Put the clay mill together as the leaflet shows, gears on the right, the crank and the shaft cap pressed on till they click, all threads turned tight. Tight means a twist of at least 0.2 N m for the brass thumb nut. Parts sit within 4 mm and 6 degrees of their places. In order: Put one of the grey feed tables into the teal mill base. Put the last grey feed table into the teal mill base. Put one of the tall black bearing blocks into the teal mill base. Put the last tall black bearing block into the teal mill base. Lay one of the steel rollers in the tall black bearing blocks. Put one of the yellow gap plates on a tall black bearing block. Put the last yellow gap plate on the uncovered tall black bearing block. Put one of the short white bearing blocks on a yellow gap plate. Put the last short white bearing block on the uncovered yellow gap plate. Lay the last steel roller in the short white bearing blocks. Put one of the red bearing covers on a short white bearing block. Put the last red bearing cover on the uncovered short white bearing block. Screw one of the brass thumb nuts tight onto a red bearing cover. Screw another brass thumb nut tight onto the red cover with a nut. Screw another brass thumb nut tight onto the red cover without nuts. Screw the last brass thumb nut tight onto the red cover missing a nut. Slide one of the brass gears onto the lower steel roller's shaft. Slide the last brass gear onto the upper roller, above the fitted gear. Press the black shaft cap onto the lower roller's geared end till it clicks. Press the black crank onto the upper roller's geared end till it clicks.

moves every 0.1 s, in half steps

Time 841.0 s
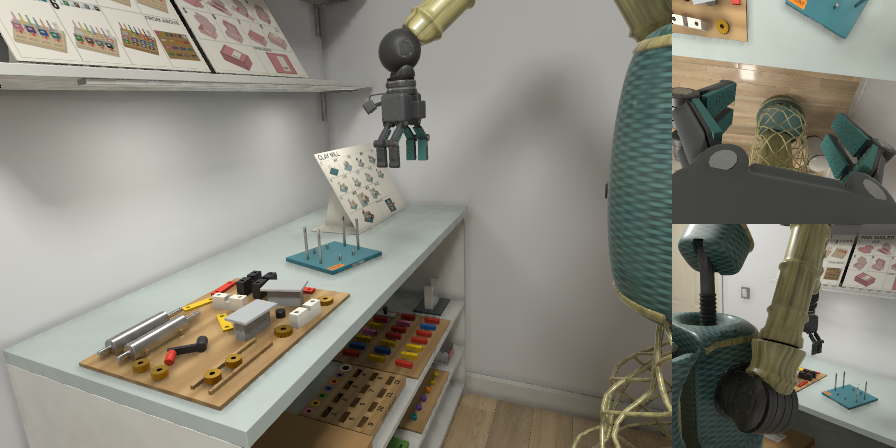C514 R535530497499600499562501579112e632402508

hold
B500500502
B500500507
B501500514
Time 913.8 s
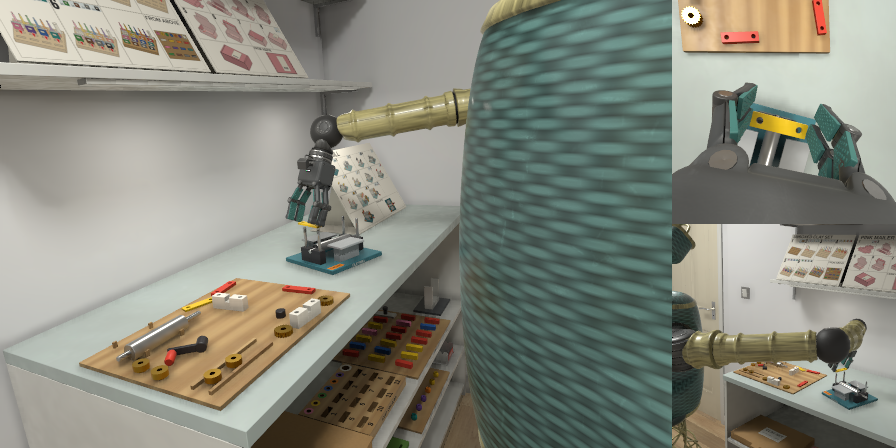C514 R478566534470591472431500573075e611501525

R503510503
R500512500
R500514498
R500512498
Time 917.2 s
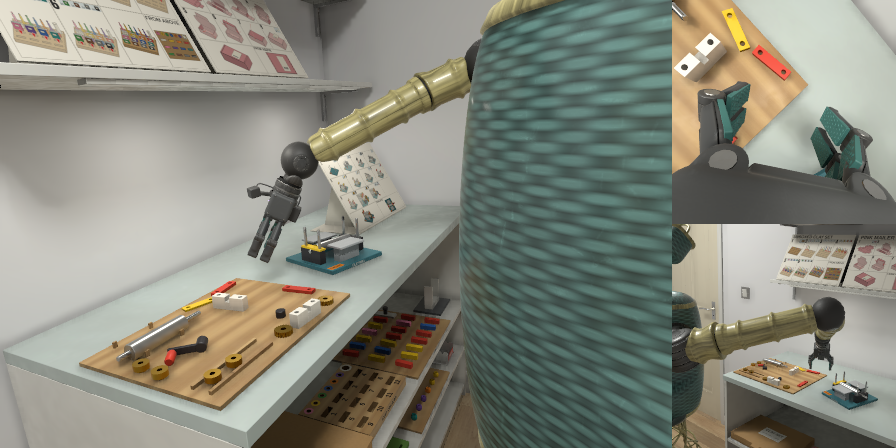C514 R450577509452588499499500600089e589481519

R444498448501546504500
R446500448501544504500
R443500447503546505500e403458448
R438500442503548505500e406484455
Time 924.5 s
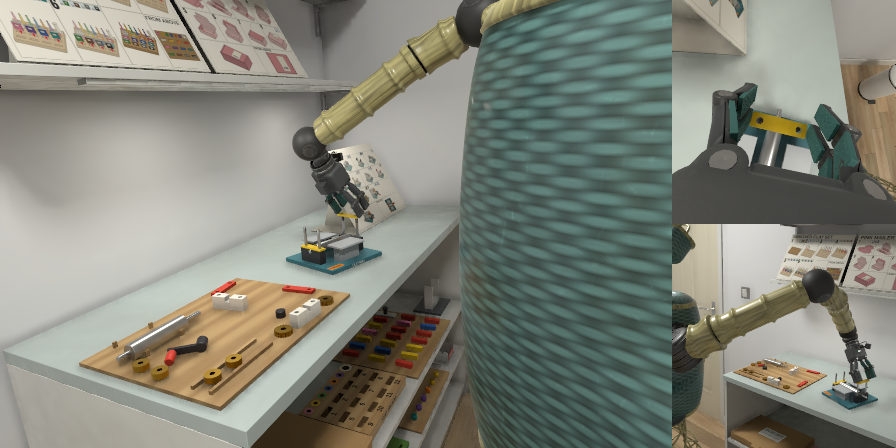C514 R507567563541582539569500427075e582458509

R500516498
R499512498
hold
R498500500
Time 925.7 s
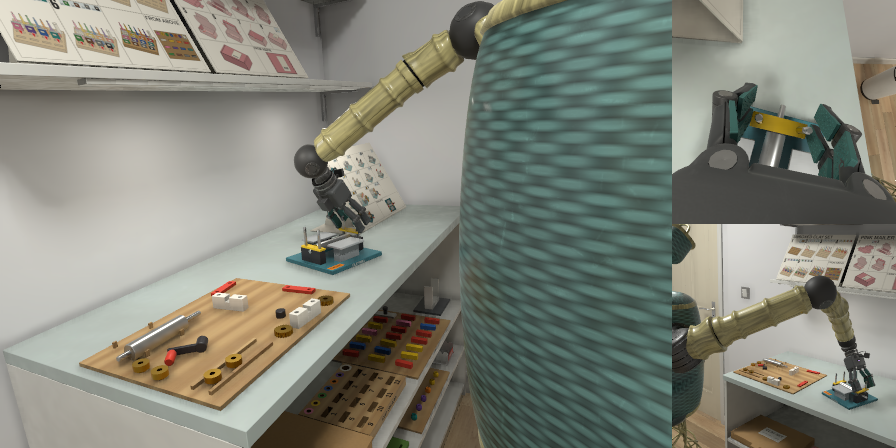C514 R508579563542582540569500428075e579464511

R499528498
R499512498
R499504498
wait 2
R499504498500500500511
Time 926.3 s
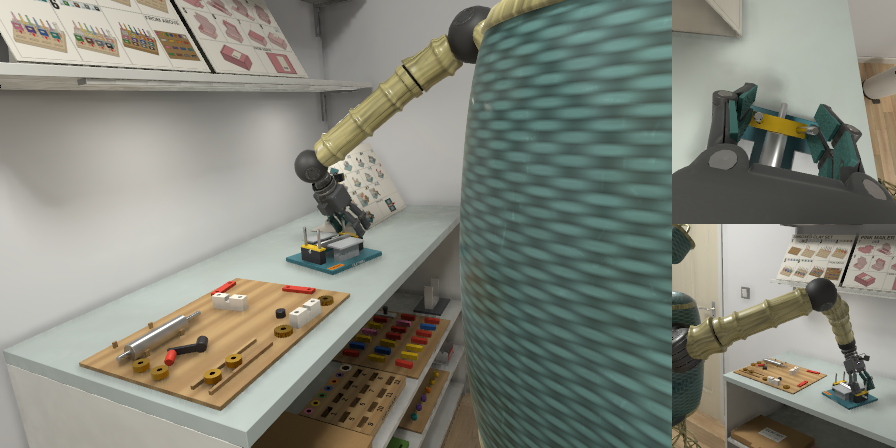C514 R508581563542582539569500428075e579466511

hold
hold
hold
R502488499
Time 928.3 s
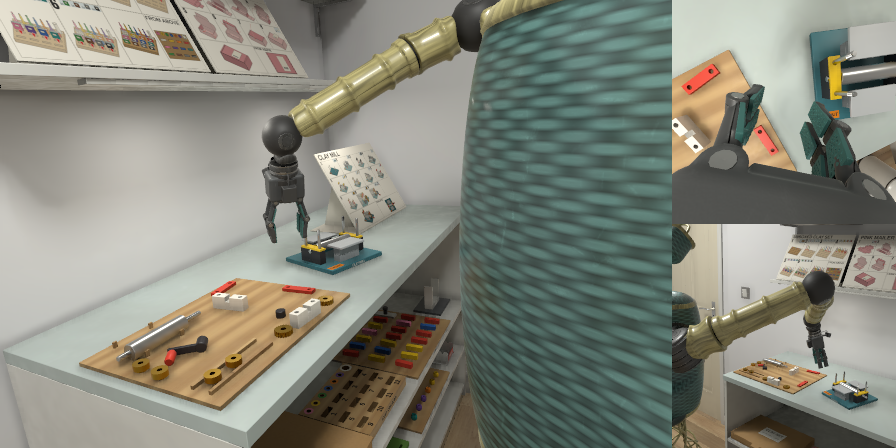C514 R465568509491597523593499537060e578461509

R434524415483446492500e444538501
R436524415486446490494e437542497
R436524413486446490500e432542494
R438522415488448489494e427542489
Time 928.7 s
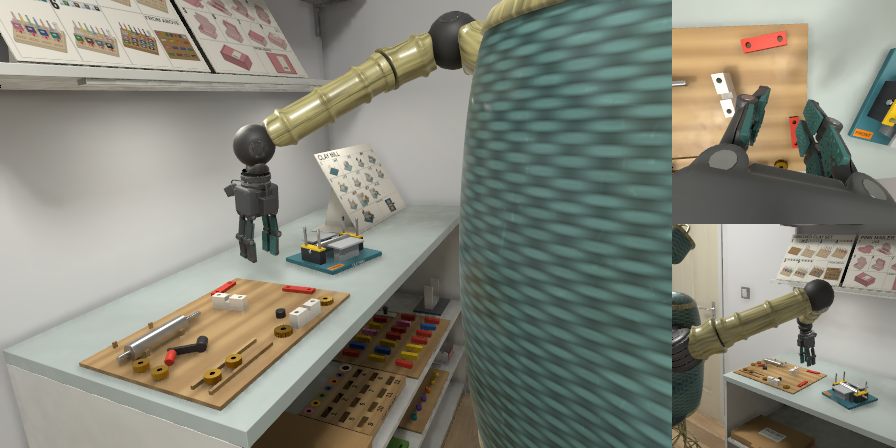C514 R451572491492599509570499571046e564469508

R441520420490450489500e426542485
R449520430492456490497e430538482
R458520445494464492500e441528480
R470524460495476495500e454526485
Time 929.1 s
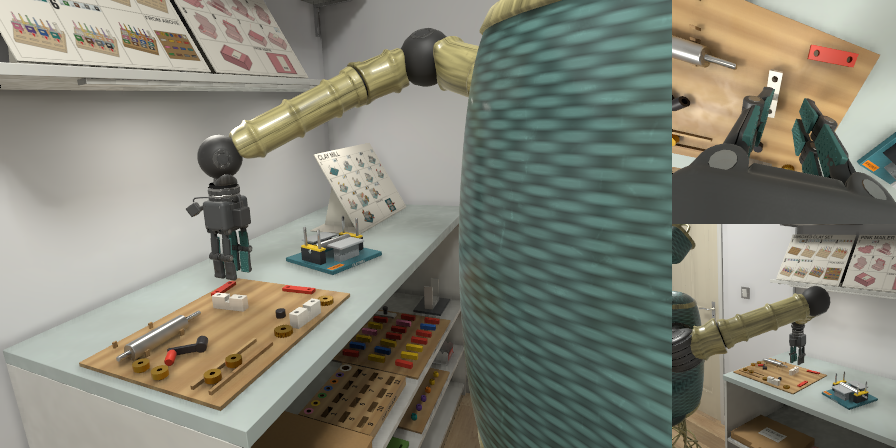C514 R440577476498600501543500590036e549477504

R485532478497486497500e471526493
R496528493e486520499
R499516498e494512501
R500502498
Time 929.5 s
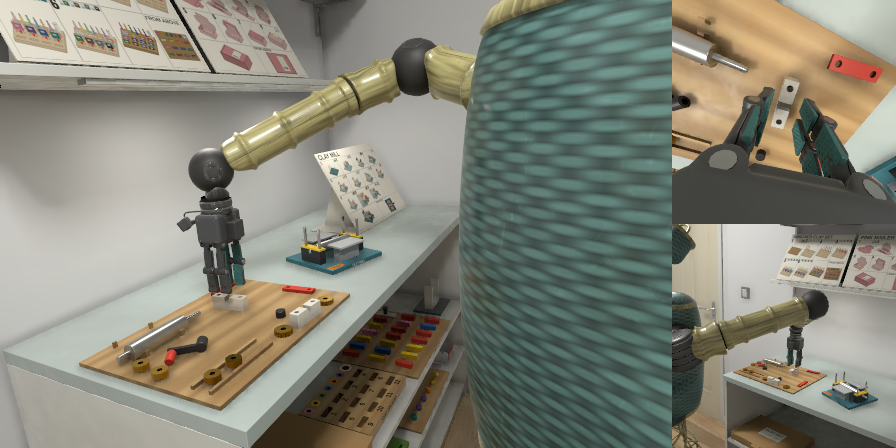C514 R438582473500600500538500593036e545481503

hold
hold
R500518502
R501534502
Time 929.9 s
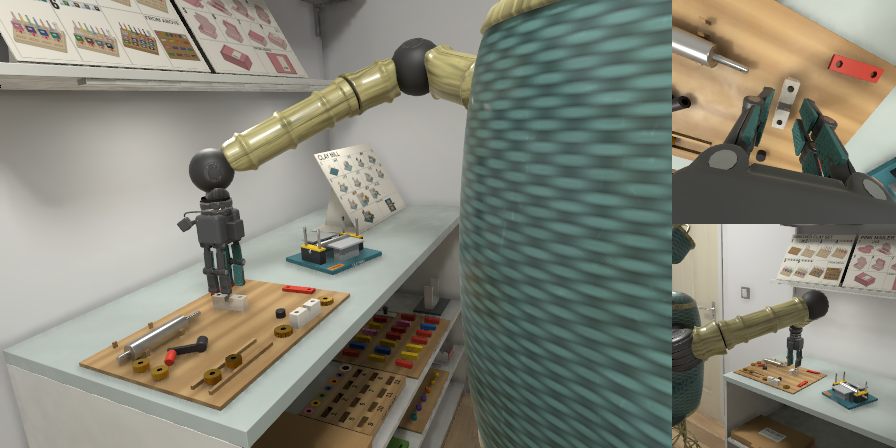C514 R438583473500600500538500593036e545481503

R501538502
R500530500e493520503
R500518500
R500506500
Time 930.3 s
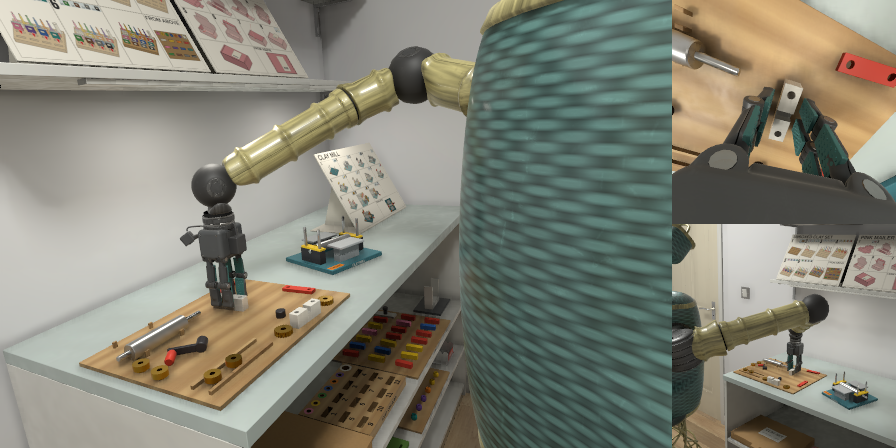C514 R438590474500600500538500593036e544485504

hold
R500498498500500500464
R499500498
hold
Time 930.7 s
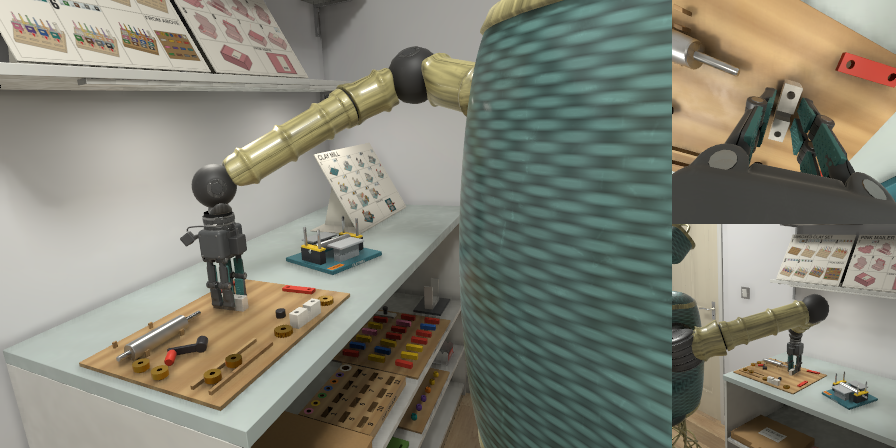C514 R438590474500600500538501593022e544485504

hold
hold
hold
R503482505500502500500
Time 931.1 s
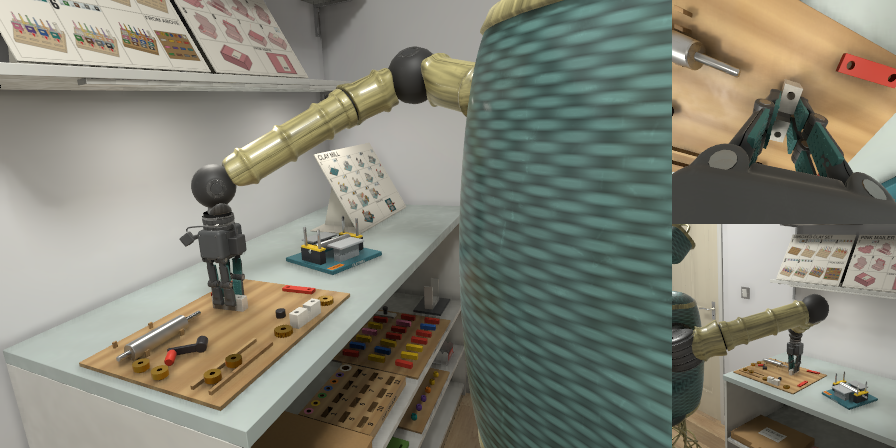C514 R438590473500600500538500593019e544485504

R509464514
R524456537500506500500e538478515
R542460559500512498500e554482523
R550464575500514498500e565484528
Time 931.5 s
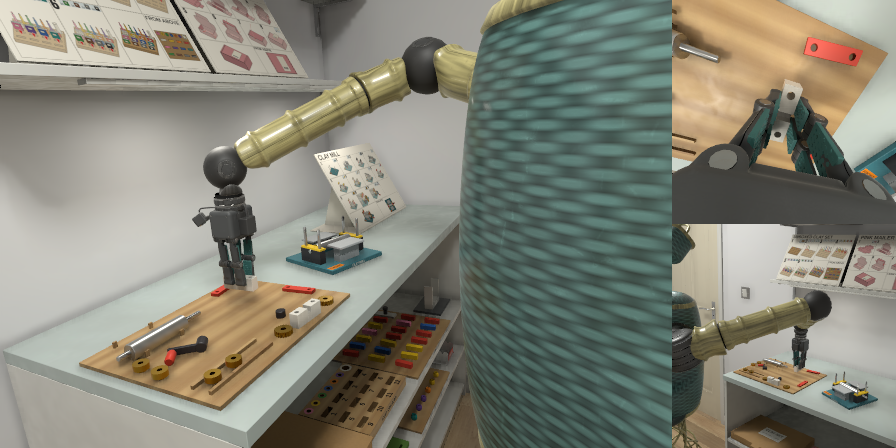C514 R445581483500600500544500590019e552480507

R553464580500516500500e570482527
R554464583500516500500e570482525
R554466583500516500500e569486522
R553466582500516498500e566484518
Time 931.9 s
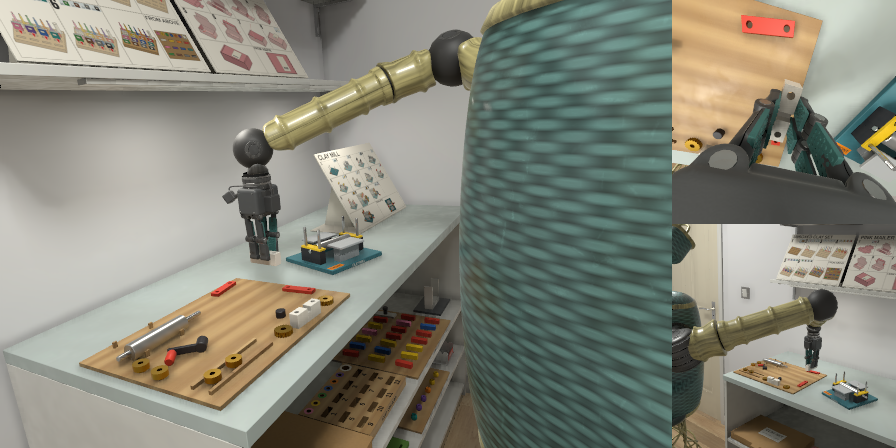C514 R456574501499600500554501584019e567477512

R554466583500516498500e566486516
R554466583500516498500e564490515
R554464585500516500500e565490513
R552464584500516500500e561490510
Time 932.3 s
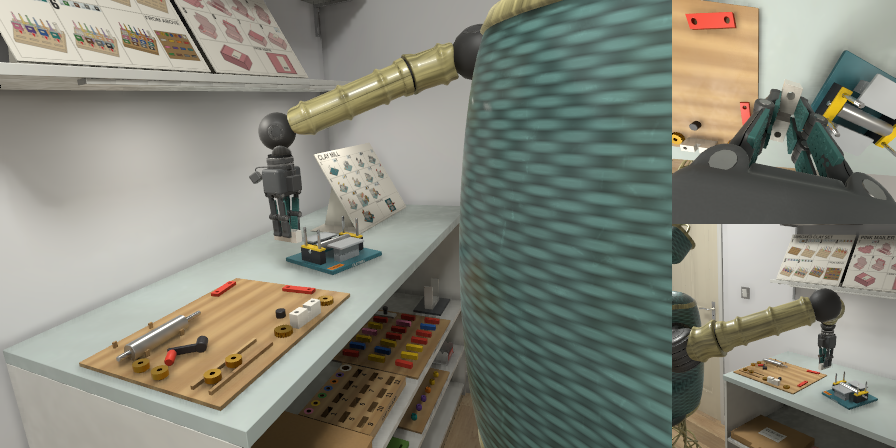C514 R468566519500600499564501577019e581474516

R553466580500514500500e558490507
R550468575500514498500e552494506
R544474568502514499500e542498506
R530494546
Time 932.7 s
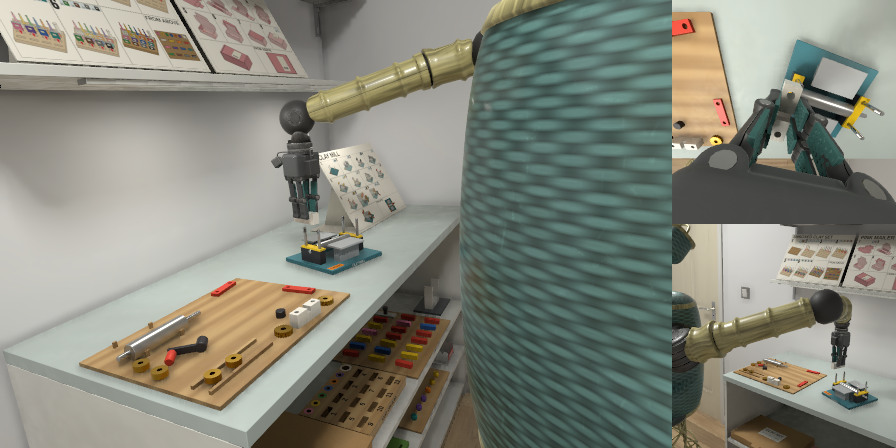C514 R479561535500600500571500570019e593474517

R516512526500504500500
R506514510
R501506502
hold
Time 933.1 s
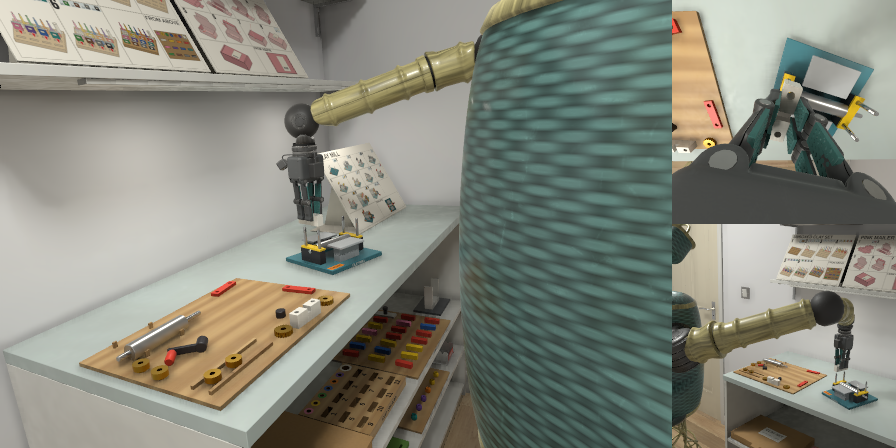C514 R480563537500600499572501569019e595475518

hold
hold
R497498497
R499502498
R499508498
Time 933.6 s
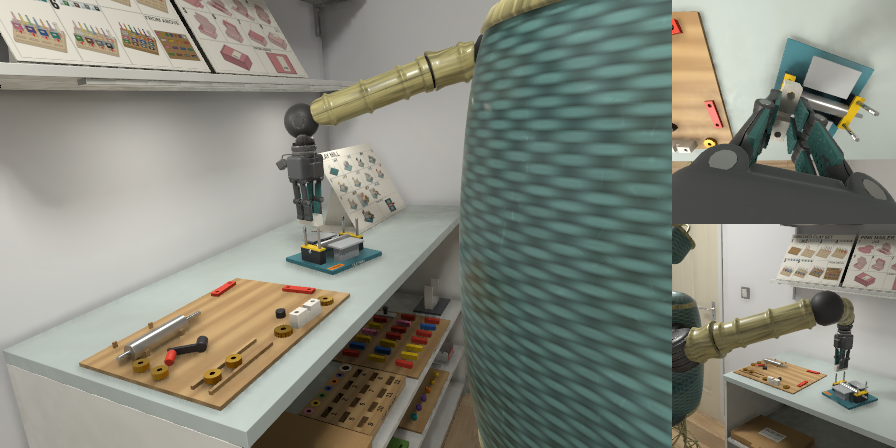C514 R480563537500600499572501569019e594475518

R500512498
R500514500
R500514500
R498514500
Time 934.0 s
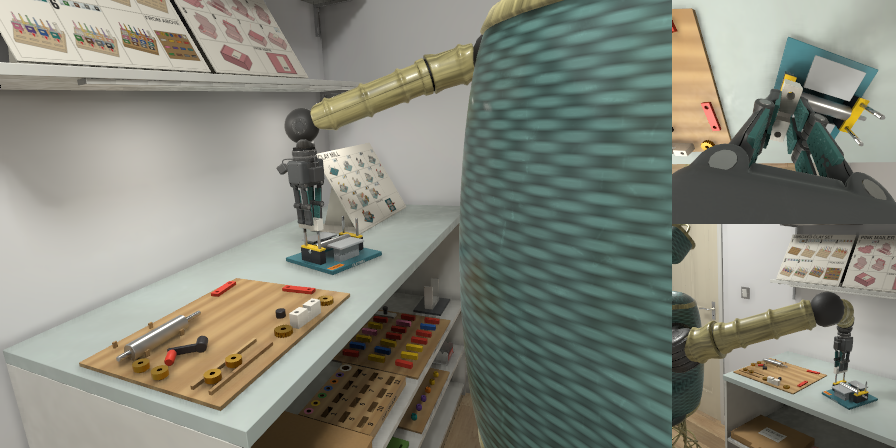C514 R480566537500600499572501569019e594476518

R499510498
hold
hold
hold
hold
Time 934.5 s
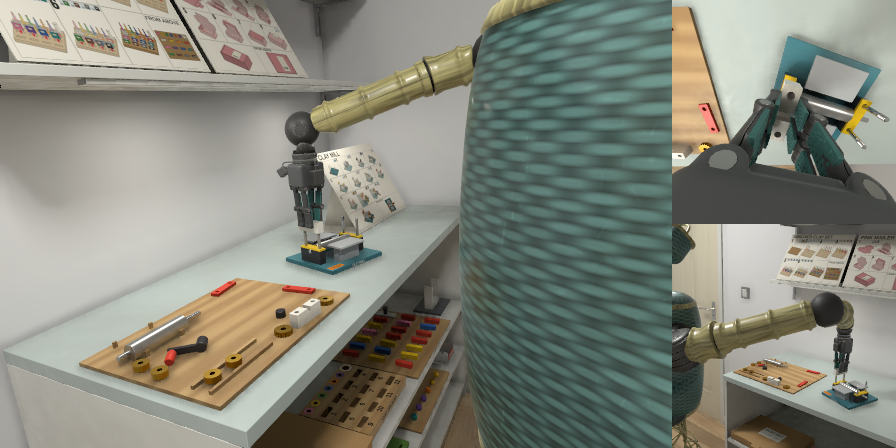C514 R480568537500600500572500569019e593476518

R500512500
R500528500e499518506
R500542498e496524507
R500550498e494526507
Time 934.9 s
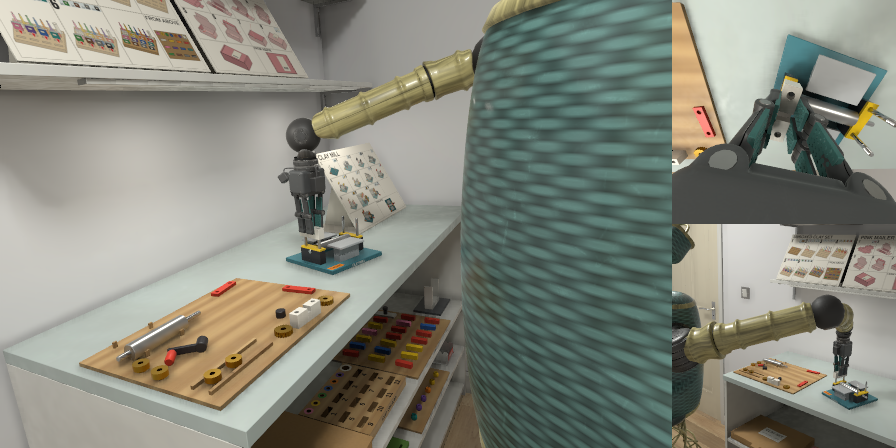C514 R480574537500600500572500569019e593478519

R498546500
R500524498
R502508499
hold
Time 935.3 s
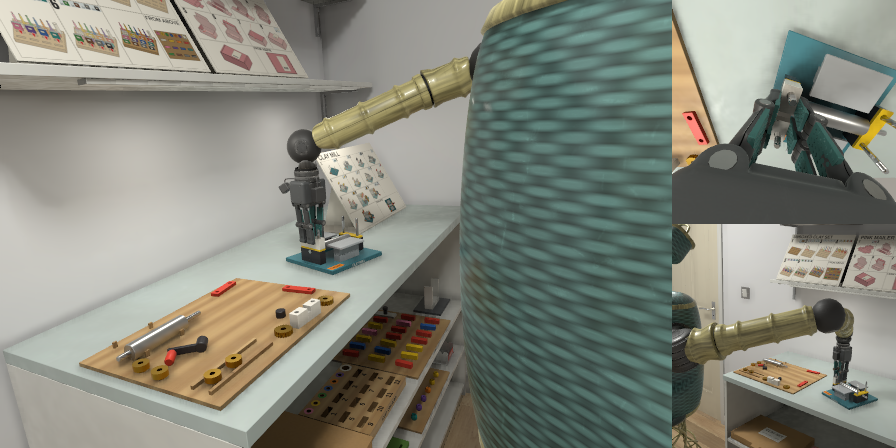C514 R480578537500600499572501569019e592481520

hold
R500502500500500500511
hold
hold
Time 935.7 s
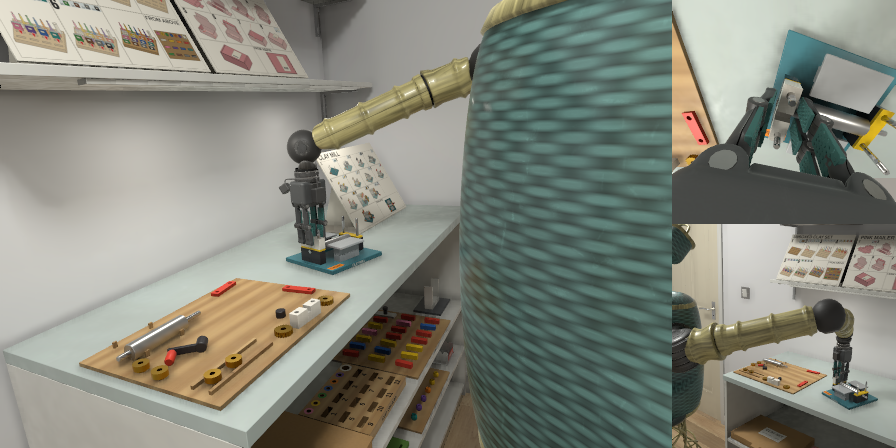C514 R480579537500600499572501569030e592482520

hold
R500486498
R499466498
R497448493500496500500e512478495
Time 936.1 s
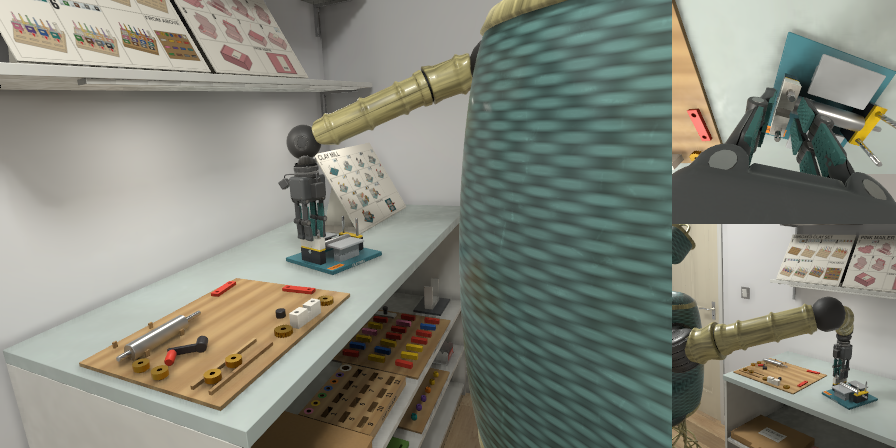C514 R480574537500600499572501570030e593480519

R498436483500490500500e512476495
R500448467500480500500
R500478447500468500500
R499504428500456498500
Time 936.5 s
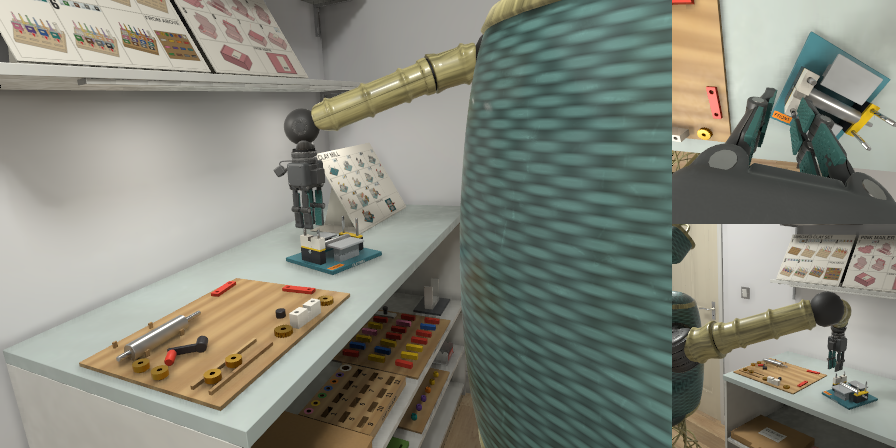C514 R480566528500600499558501582030e595475518

R498512411500446498500e498502500
R501514400500438500503e500508502
R502516394500434500500e494504501
R500516393500434500500e486500499
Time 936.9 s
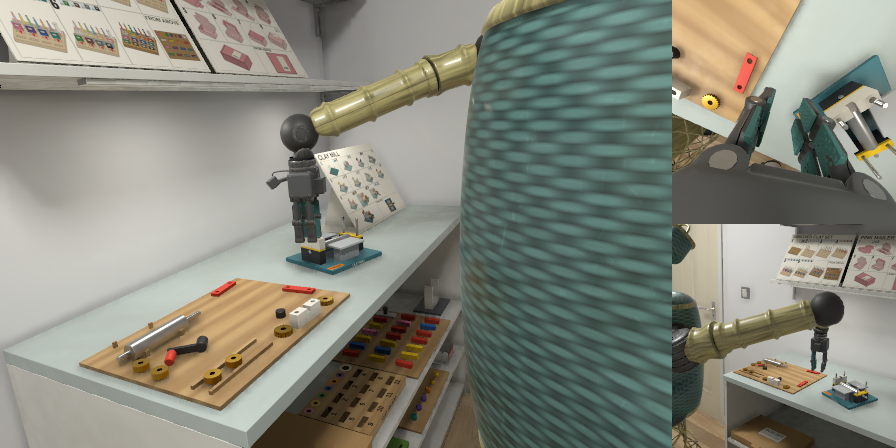C514 R480569506500600500515500599033e594475518

R499518391498432500500e480506499
R501518391498432500500e476506498
R499518389498432500500e468504497
R499516389500434500500e460506495
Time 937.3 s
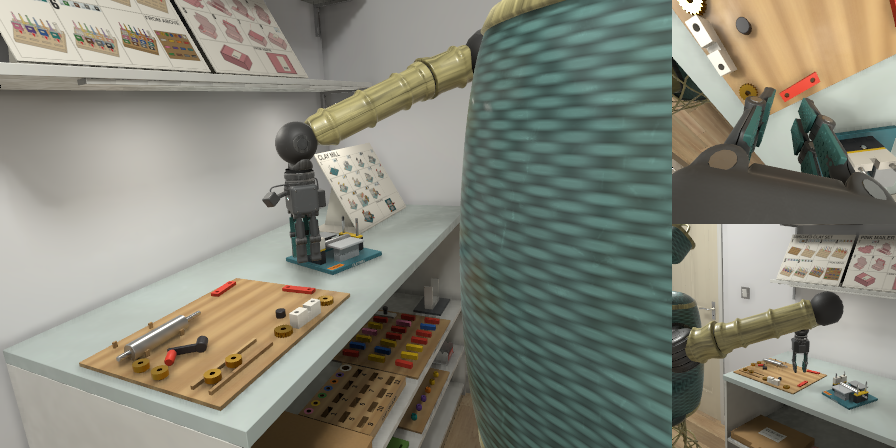C514 R480573483500600500465500594033e588476517

R501518391500434500500e458508494
R500516397498436500503e456508494
R500514405498442500500e455508491
R500514420500450500500e459510492
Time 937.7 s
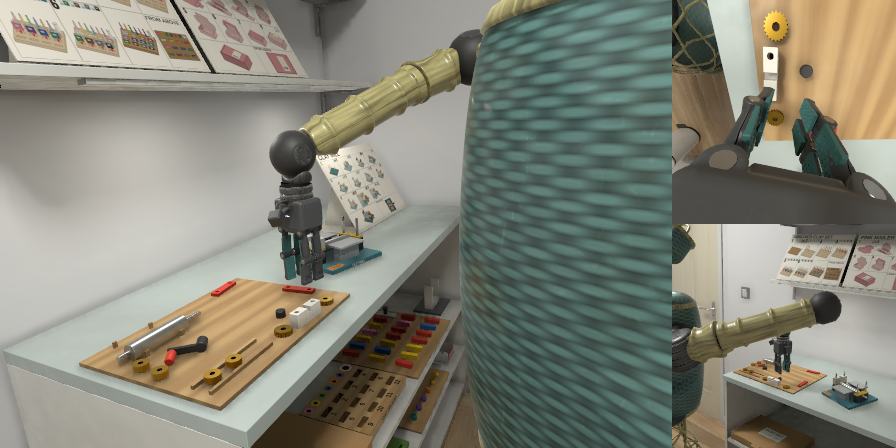C514 R480577461500600501427500568036e579477516

R500514432498458500500
R499520452498472500500
R500532475500486500500
R500530492500494500500
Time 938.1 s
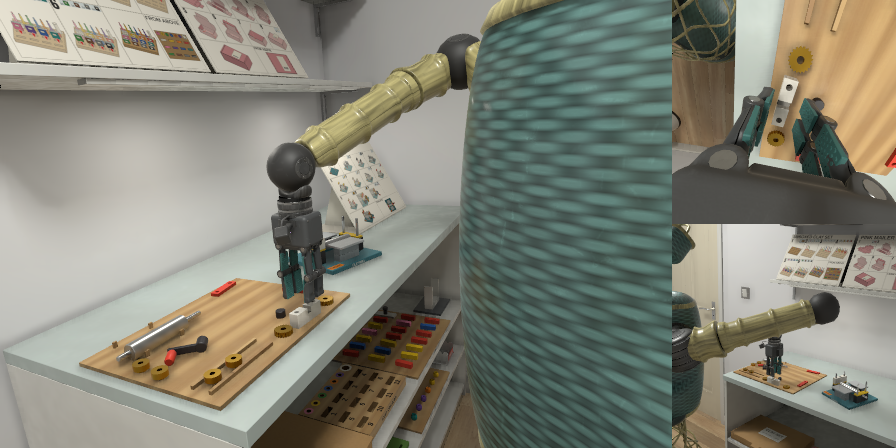C514 R479582453500600501416500553036e572479514

R500514498
hold
hold
hold
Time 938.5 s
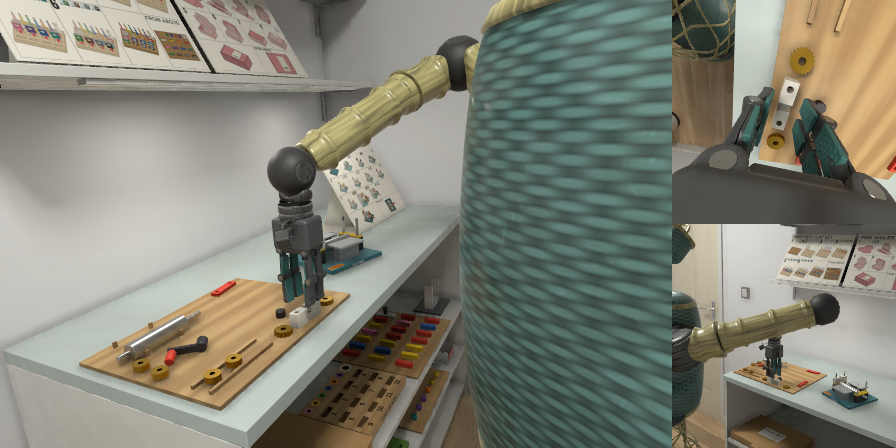C514 R479583453500600500415500553036e571480515

R498516500e499518506
R498530501
R500534502
R500528500
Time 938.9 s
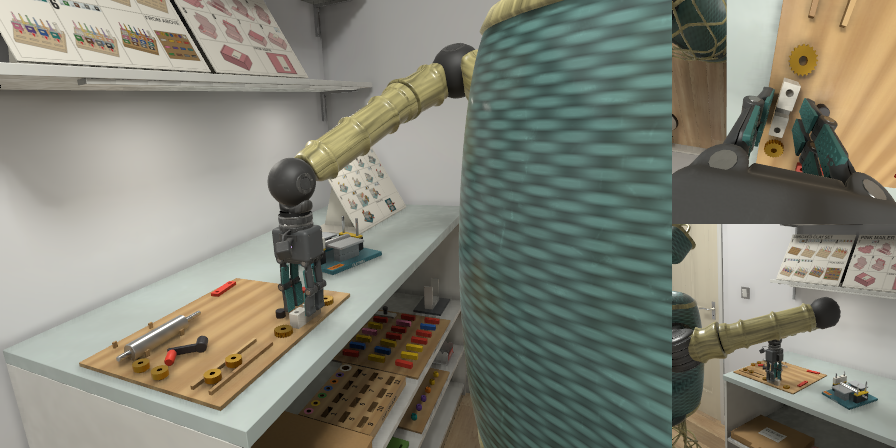C514 R479589453500600500415500553036e570483515

R500518498
hold
hold
R500498500500500502463
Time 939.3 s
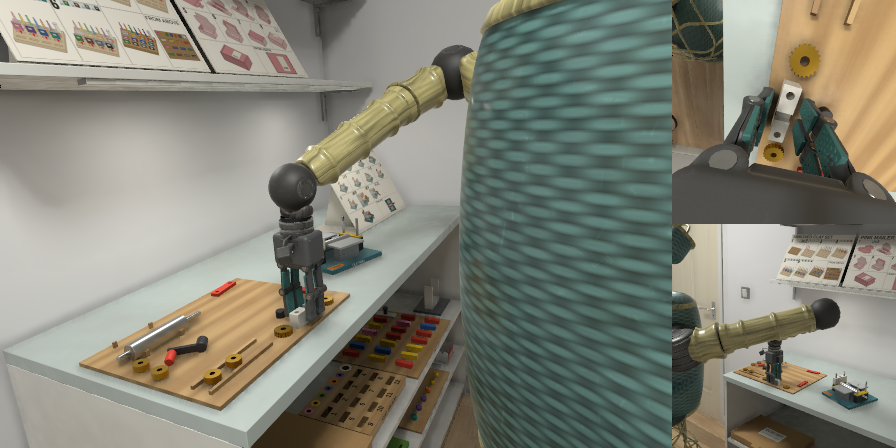C514 R479590453500600500415500553036e569484515

R500498498
hold
hold
hold
hold
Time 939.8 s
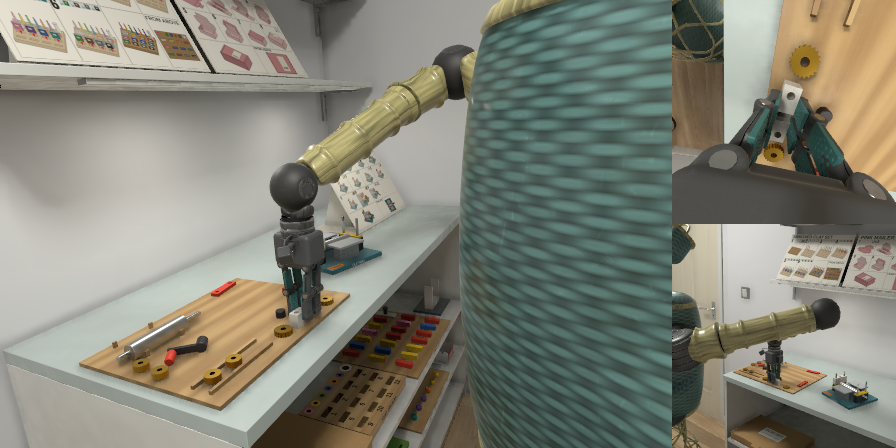C514 R479590453499600500415499553019e570484515

R501482504
R502468511500504500500e518488502
R507466530500516500500
R513474550500526498500
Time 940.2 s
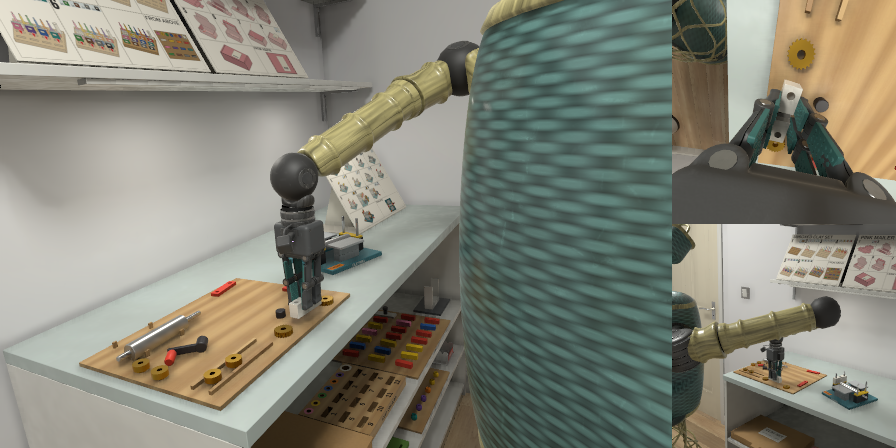C514 R480585456499600500418499558019e574482516

R516476572500534498500e558490514
R519478585500540500500e565494513
R523478594500544500500e569492512
R524476598500546500500e568492510
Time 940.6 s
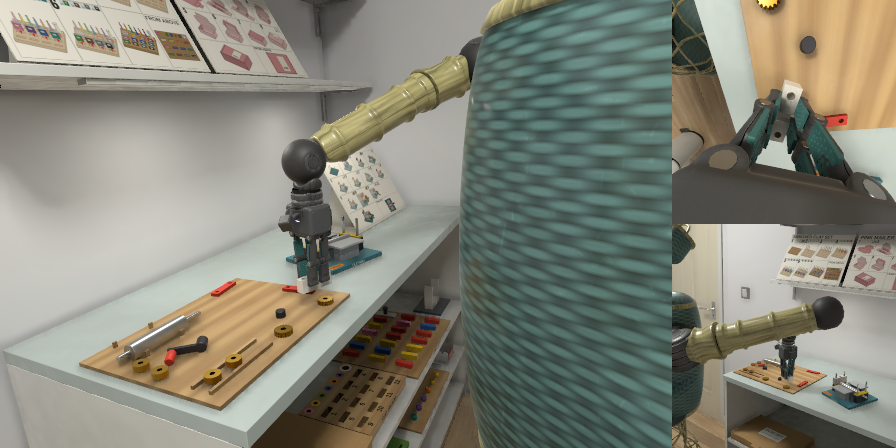C514 R484580474500600500438500578019e587480519

R522474598502548500500e562492506
R522476598502548499500e556496505
R525476596500546498500
R522476598500546500500
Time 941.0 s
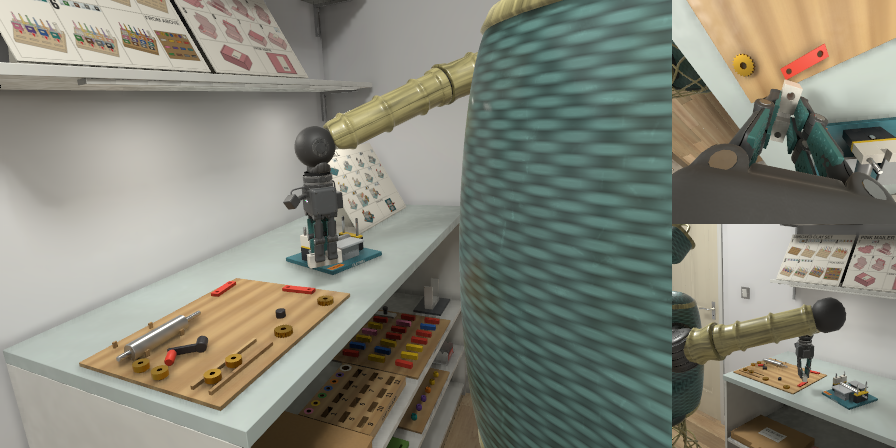C514 R490575495500600500469500595019e600479520

R522474598502548500500e545494500
R523476596502548499500e539500501
R524476598502546499500
R522476598500546500500
